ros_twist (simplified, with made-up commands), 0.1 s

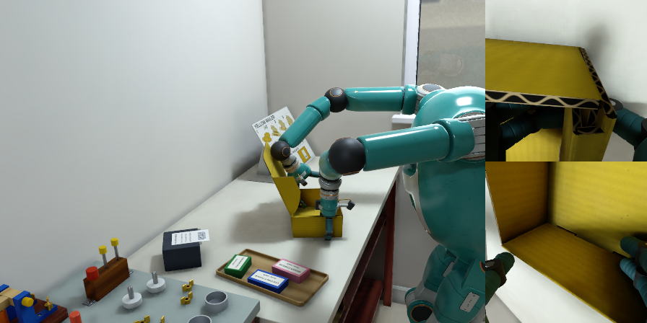R 446 -150 62, -49 -30 -82, 80 23 -56, 104, tips 0 -60 146, 12 59 147, -12 62 147. L 404 71 -2, 7 -1 -100, -11 99 -2, 3, tips 0 14 127, 12 -6 125, -12 -6 127. Base. Camera 393 1382 693, 20 -93 -30, -98 -18 -7

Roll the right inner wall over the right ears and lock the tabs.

right_twist: {linear: {x: 0.004, y: -0.001, z: -0.002}, angular: {x: 0.02, y: -0.10, z: -0.03}}
right_gripper: {position: 0.105}
right_thumb: {thumb_x: 0.000, thumb_y: 0.000, thumb_z: 0.000}
right_index: {index_x: 0.000, index_y: 0.000, index_z: 0.000}
right_middle: {middle_x: 0.000, middle_y: 0.000, middle_z: 0.000}
left_twist: {linear: {x: 0.000, y: 0.000, z: 0.000}, angular: {x: 0.00, y: 0.00, z: 0.00}}
left_gripper: {position: 0.000}
left_thumb: {thumb_x: 0.000, thumb_y: 0.000, thumb_z: 0.000}
left_index: {index_x: 0.000, index_y: 0.000, index_z: 0.000}
left_middle: {middle_x: 0.000, middle_y: 0.000, middle_z: 0.000}
cmd_vel: {linear: {x: 0.000, y: 0.000}, angular: {z: 0.00}}
